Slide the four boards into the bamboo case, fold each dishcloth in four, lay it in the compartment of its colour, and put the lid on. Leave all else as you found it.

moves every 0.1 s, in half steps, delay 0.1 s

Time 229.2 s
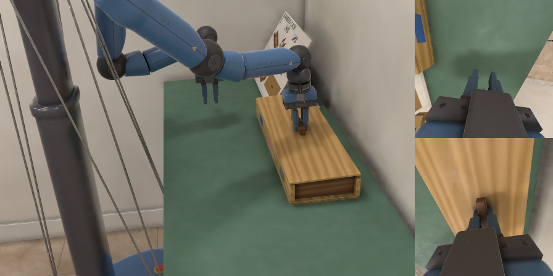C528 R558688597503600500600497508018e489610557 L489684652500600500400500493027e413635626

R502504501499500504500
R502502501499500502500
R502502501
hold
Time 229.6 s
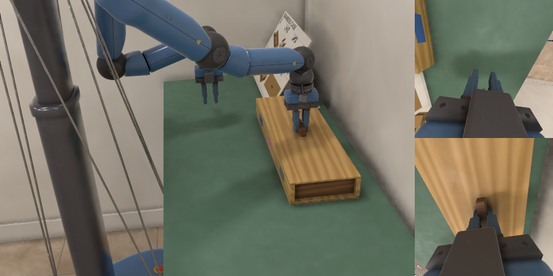C528 R559689597500600500600500508018e493606558 L488684652500600500400500493027e413635626

hold
hold
R500506500500500500522
hold
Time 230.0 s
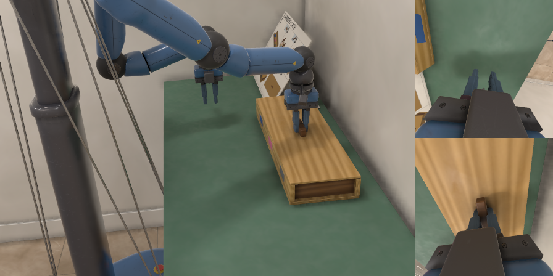C528 R559689597500600500600500508018e493605559 L488684652500600500400500493027e413635626

hold
hold
hold
hold
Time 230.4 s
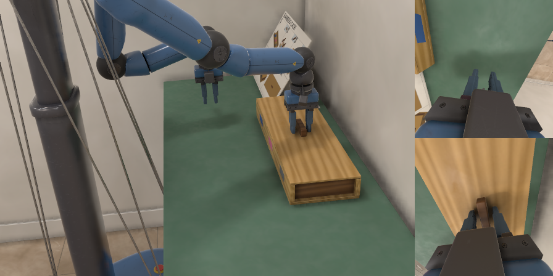C528 R559689597500600500600500508039e494605559 L488684652500600500400500493027e413635626

R501488498
R501460498
R495436497500500500520
R481426493
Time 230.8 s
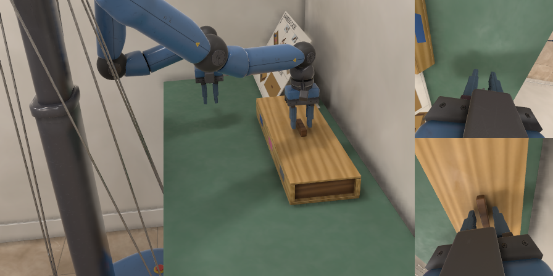C528 R559683597500600500600500508040e492607558 L489684652500600500400500493027e413635626

R459436483502500499500
R434458468503500497500
R416474459503500495500
R410478456503500495500
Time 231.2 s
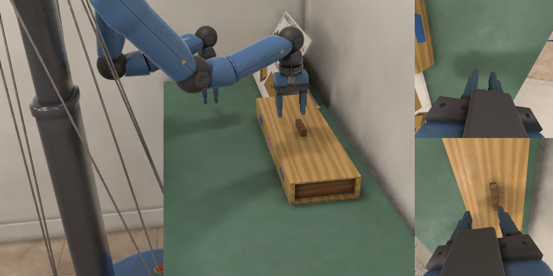C528 R548671592503600502600497508060e481619551 L489684652500600500400500493027e413635626

R410480456503500497500
R414480459501500496500
R424482466501500496500
R445488475
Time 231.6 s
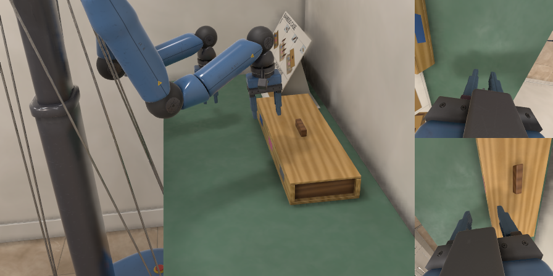C528 R529666583507600504599493508060e462630541 L488684652500600500400500493027e413635626

R467494483
R487498493
hold
hold
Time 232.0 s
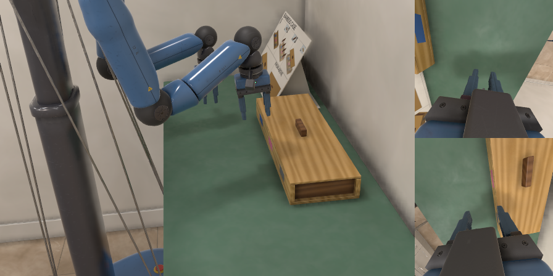C528 R523665580507600504599492508060e455633537 L488684652500600500400500493027e413635626

hold
hold
hold
hold
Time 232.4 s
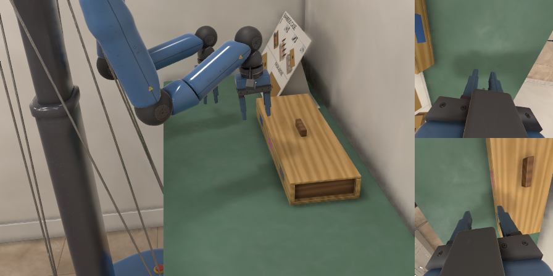C528 R523665580507600504599493508060e455633537 L489684652500600500400500493027e413635626

hold
hold
hold
hold
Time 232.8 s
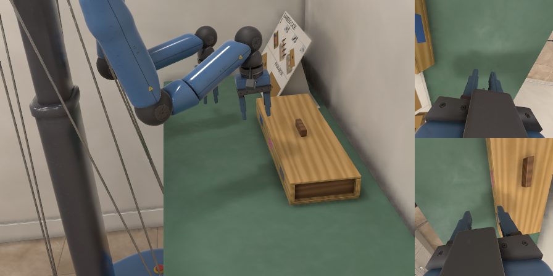C528 R523665580507600504599493508060e455633537 L489684652500600500400500493027e413635626

hold
hold
hold
hold
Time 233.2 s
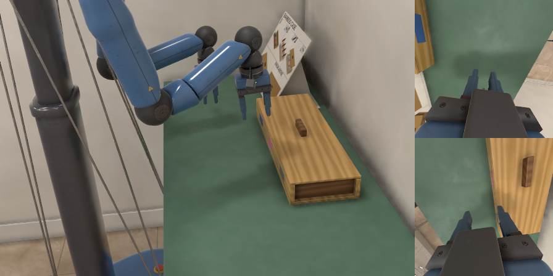C528 R523665580507600504599493508060e455633537 L489684652500600500400500493027e413635626

done
